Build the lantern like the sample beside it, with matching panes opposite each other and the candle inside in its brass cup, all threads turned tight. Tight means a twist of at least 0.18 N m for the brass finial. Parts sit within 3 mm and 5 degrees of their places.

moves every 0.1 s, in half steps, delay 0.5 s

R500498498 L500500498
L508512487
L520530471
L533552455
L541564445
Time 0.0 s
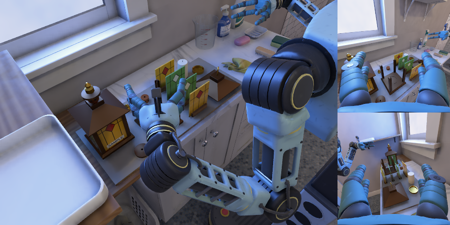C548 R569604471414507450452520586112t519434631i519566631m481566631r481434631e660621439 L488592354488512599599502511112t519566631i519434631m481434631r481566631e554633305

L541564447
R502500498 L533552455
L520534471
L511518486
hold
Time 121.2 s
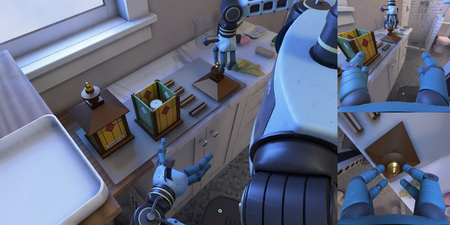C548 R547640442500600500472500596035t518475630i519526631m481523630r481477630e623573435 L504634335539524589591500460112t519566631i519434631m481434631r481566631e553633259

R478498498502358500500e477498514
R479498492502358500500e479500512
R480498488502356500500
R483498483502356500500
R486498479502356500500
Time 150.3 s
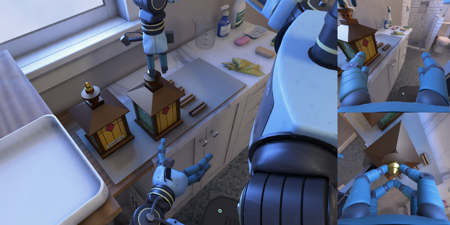C548 R486607394500600500487500599017t518484630i519517630m481505627r481495627e548556441 L504634335539524589591500460112t519566631i519434631m481434631r481566631e553633259

R501500494500528500500i498462475
Ri498462475
R502500498500506500500i497462475
R502496500500498500500i497462475
Ri497462475
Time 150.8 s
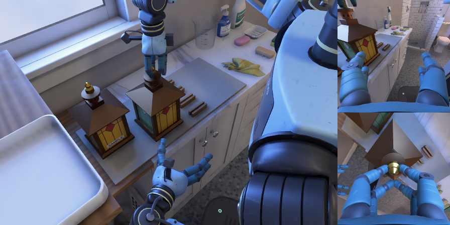C548 R486607393500600500512500599017t518484630i519517630m481505627r481495627e547554440 L504634335539524589591500460112t519566631i519434631m481434631r481566631e553633259

Ri497462475
Ri497462475
Ri497462475
R502500498t501513495i498479490m500487493r500513493
R502498498t500501500i500501500m500501500r500501500
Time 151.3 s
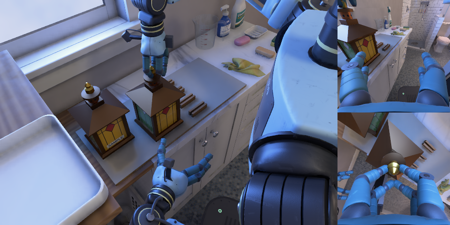C548 R486607393500600500522500597017t518483630i519517630m481505627r481495627e546554440 L504634335539524589591500460112t519566631i519434631m481434631r481566631e553633259

Rt500498500i500502500m500502500r500498500
Rt500496500i500504500m500504500r500496500
R502480500t500490500i500509500m500514502r500486502
R502446500t501482500i500517500m500521503r500478503
R509432516502500511500t501488500i500511500m500520503r500480503
R524442543505500529500t501495500i500506500m500514502r500485502
R539464573506500546500m500508501
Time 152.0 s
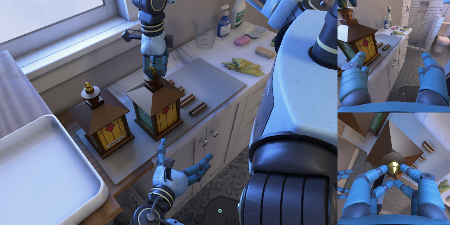C548 R486607393500600500521500598022t517481631i519520631m481507627r481493628e546554440 L504634335539524589591500460112t519566631i519434631m481434631r481566631e553633259

R548480592507500558500
R551490599507500560500m500503500r500498500
R547494596509500561500
R540506579509500550500r500499500
R528524554507502536500
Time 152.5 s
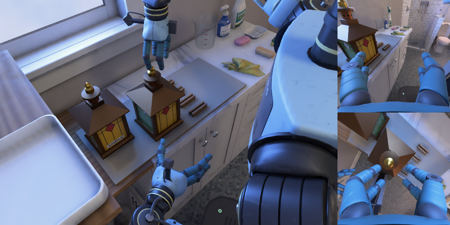C548 R488597397490599502522501598050t518466631i519533631m481529631r481470631e551551441 L504634335539524589591500460112t519566631i519434631m481434631r481566631e553633259

R517530530504502521500
R508522514
R502510502
hold
hold
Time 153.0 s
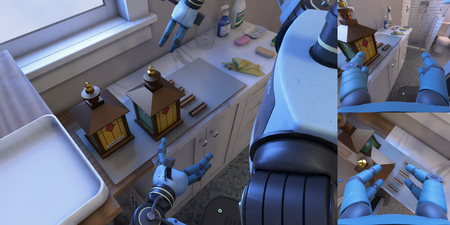C548 R497596419447584507520505598050t519467631i519533631m481533631r481468631e593564449 L505633335539524589591500459112t519566631i519434631m481434631r481566631e553633259

hold
R502498498
hold
hold
hold
